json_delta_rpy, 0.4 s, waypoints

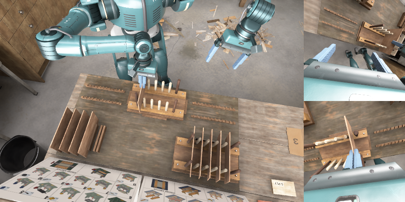R 421 -100 163, 21 -11 -97, -50 -87 -1, 2. L 488 211 275, 9 -33 -94, -39 -88 27, 110. Base. Camera 841 -198 874, -42 14 -90, 32 95 0

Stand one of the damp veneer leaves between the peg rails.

{"right": {"position": {"x": 0.1, "y": 0.1, "z": -10.2}, "rotation": {"roll": -0.6, "pitch": -0.3, "yaw": 0.0}, "grip": 0.00}, "left": {"position": {"x": 0.0, "y": -0.1, "z": -0.1}}, "base": {"forward": 0.0, "left": 0.1, "turn_left": 0.0}}
